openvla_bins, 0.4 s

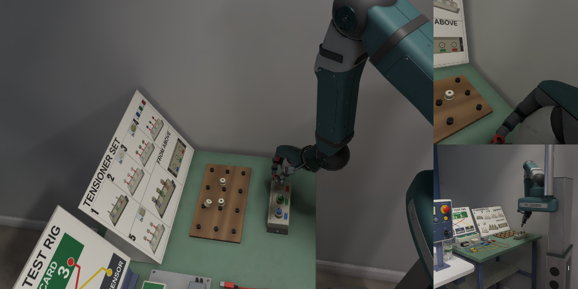R 172 88 1051, -27 70 66, -25 -71 65, 3, tips 16 34 124, 16 57 125, 7 45 63. Camera 1824, -6 -66 -75

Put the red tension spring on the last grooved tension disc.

141 131 137 129 131 134 0 128 124 129 128 132 130 128 127 130
